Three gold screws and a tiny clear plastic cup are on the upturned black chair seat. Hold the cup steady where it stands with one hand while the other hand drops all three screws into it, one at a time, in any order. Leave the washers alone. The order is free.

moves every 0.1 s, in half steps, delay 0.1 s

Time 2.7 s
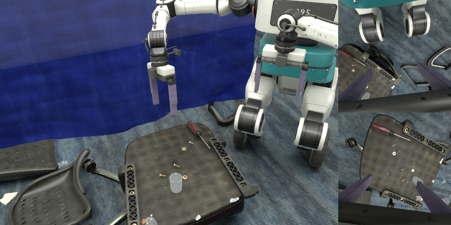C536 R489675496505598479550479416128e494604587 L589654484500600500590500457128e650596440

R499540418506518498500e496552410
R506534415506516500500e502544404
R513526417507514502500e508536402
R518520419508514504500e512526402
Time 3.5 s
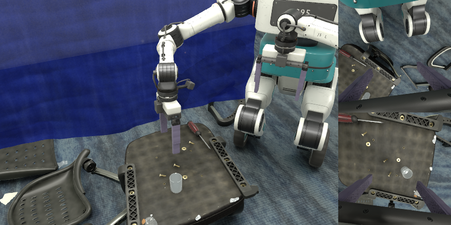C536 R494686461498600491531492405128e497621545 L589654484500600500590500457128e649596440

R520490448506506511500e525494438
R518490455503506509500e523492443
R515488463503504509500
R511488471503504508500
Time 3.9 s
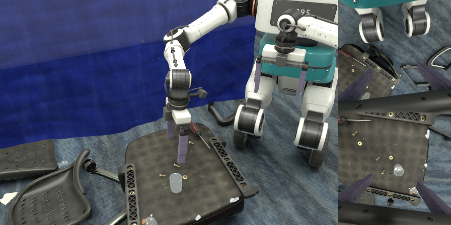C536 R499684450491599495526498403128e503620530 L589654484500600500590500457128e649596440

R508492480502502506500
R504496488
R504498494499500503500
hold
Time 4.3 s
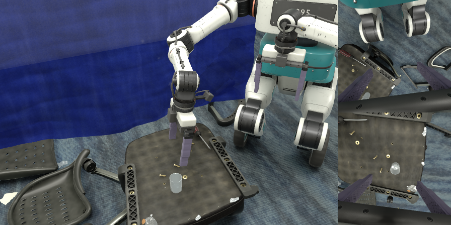C536 R500682446487599497525500403128e506618524 L589654484500600500590500457128e649596440

R500500500500500500500
hold
R500500500500500500460 L500500500500500500460
R500500500500500500460 L495504498499502503460
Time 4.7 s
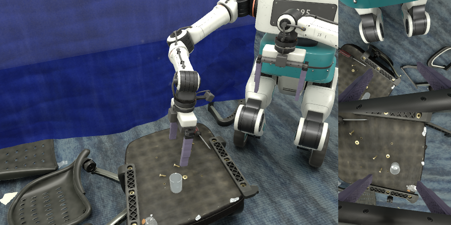C536 R501682446486599496525500403128e506618523 L589654484500600500590500457128e650596440

R500502500500500500460 L487512494496504506460
R500506500500500500460 L474524486493508509500
R498508501500500500467 L459536478488514515500
R498512501 L448544472484518520461
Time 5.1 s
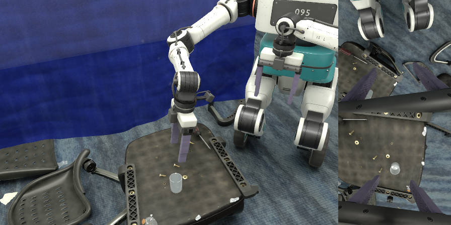C536 R501683446486599497525500403088e507619523 L585657482495600496588503452094e649597440

R499514498 L443548469483520523500
R499518498 L440550468483520523500
R498520501 L440550468483520525500
R498524501 L440550468483520525500
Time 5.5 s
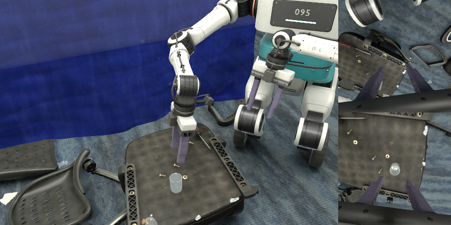C536 R500687446486599497525500403066e507620523 L573668475477596485579509439066e649602441

R499526498 L440548468481520524500
R498530501 L441548470481522524500e503526503
R498530501 L441548470483522525500e509526501
R497532499 L441548470483520525500
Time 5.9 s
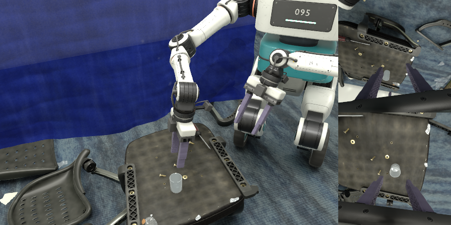C536 R500693446486599497525500403066e508622523 L560679468458588478566512426066e649608441

R497532499 L441546470483520525500
R497532499 L441546470483520525500
R497530499 L441546470481520524500
R500528500 L440546472481520524500
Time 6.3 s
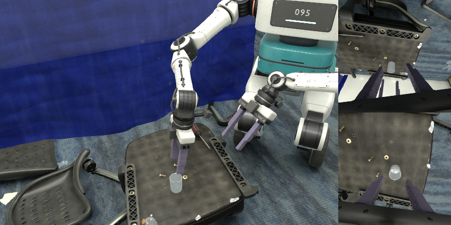C536 R499700446486599497525500403066e510625523 L547690461440576475551512415066e651617443

R498524501 L441546472483520525500e500548519
R497520499 L443546471483520525500e500550523
R499516498 L442544474483520525500
R500514500 L443542476483520523500
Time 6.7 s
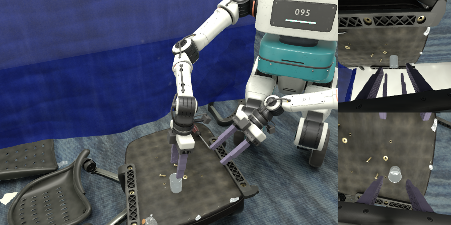C536 R499704446486599497525500403066e511627522 L535698456426562476537508408066e650627447

R498512501 L446540474485518522500
R498508501 L459532480488514519500
R500506500 L476524485491508512500
L487514492496504506500
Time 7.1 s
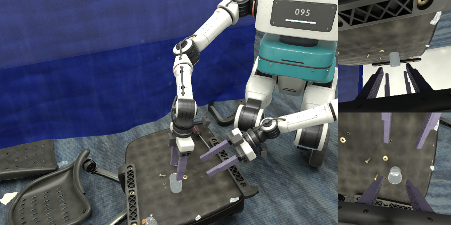C536 R499707446486599496525500403066e512628522 L524708451414547481522501403066e649641457

L496506495
hold
hold
R500502500
R499514498
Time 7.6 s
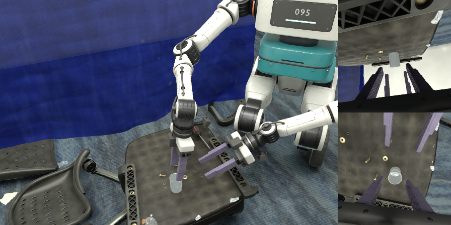C536 R499707446486599497525500403066e512628522 L522709450413545481521500402066e648645460

R499528498
R497544499
R496554499
R497550499
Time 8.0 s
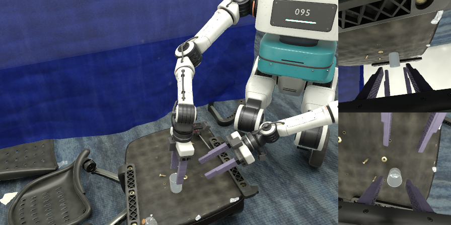C536 R498713445486599497525500403066e514630521 L522709450413545481521500402066e648645460

R497534499
R497516499
R498506501
hold
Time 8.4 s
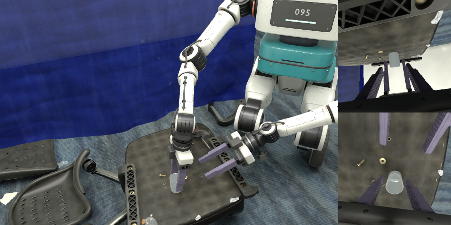C536 R498721445486599497525500403066e518632519 L522709450413545481521500402066e648645460

R500500500500500500477
hold
hold
hold
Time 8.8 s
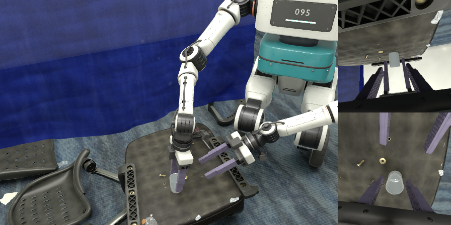C536 R498721445486599497525500403060e518633519 L522709450413545481521500402066e648645460

hold
hold
R500498500
R502490499500500500496
R506484500
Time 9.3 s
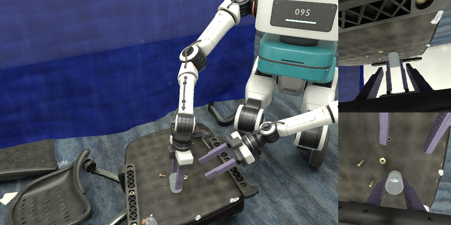C536 R498721445486599497525500403045e518632519 L522709450413545481521500402066e648645460

R529486505e485494512
R549492508
R553500507
R542508506
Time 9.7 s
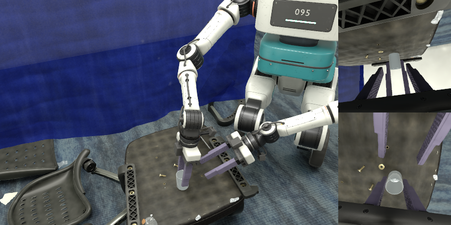C536 R505718446486599496525500403045e515632521 L522709450413545481521500402066e648645460

R524514502
R508516499500500500521
R500510500
hold
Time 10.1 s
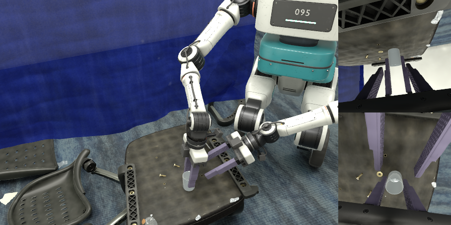C536 R510721447486599497525500403045e517634522 L522709450413545481521500402066e648645460

hold
hold
hold
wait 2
R502488499
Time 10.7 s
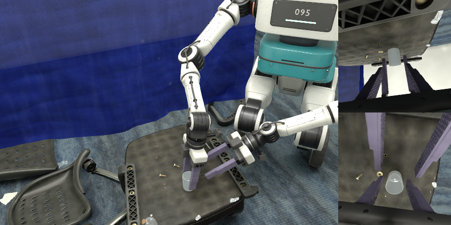C536 R510721447486599496525500403066e517634522 L522709450413545481521500402066e648645460

R503472501500500500466
R504446501500502500500
R505432509500504500500
R497452541500514500500
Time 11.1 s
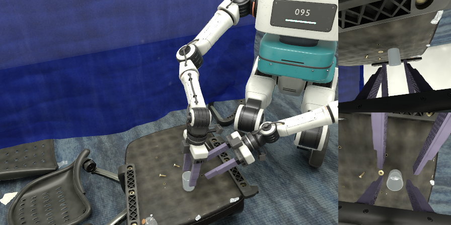C536 R510715447486599496524500403066e514632523 L522709450413545481521500402066e648645460

R487488577501524497500
R482508595501528497500
R484512599502528499500e463498581
R488512598502528499500
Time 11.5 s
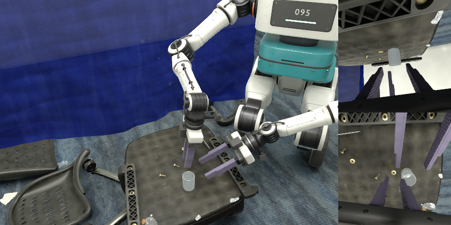C536 R508709461486599498509500400032e506632536 L522709450413545481521500402066e649645460

R492512598502528499500
R504510596500528500500
R517508596499528498500
R525506595501528497500
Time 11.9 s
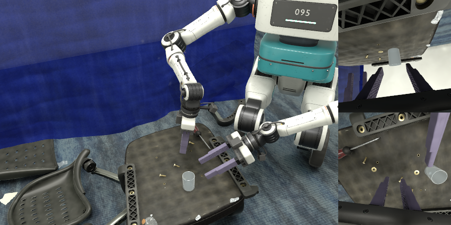C536 R506711483486599501488499401032e500631554 L522709450413545481521500402066e649645460

R527508594502528499500
R527514588502528499500
R524518574502526499500e495484546
R515524543502520499500e499494522
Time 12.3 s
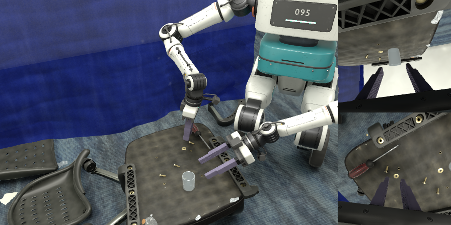C536 R511713503487599504467499406032e497628570 L522709450413545481521500402066e649645460

R505526515502512499500
R501518502
hold
hold
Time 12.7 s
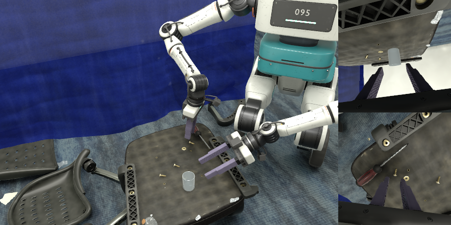C536 R513718509487599506457500410032e498628572 L522709450413545481521500402066e648645460

hold
R499510498 L489506498
R500522500 L475514494
R502534499 L459520491
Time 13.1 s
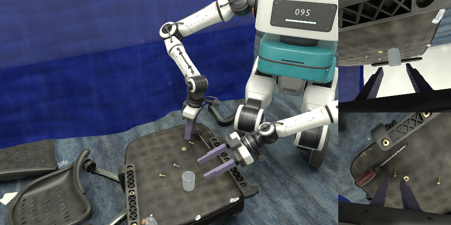C536 R513720509487599506457500409032e498628572 L521710450413545481521500402066e647645461

R502540499 L450524490
R501536502 L457522492
R502526499 L472518493
R500512500 L488510496
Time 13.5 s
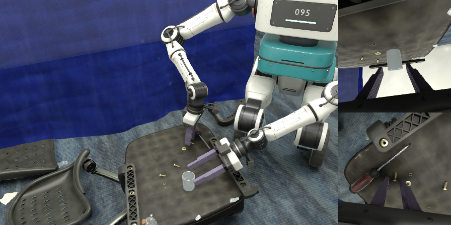C536 R514727509487599506458500409032e499632571 L511714447413545481521500402066e636648472

R498504501 L498506501
hold
R500500500500500500468 L500500500500500500477
hold
hold
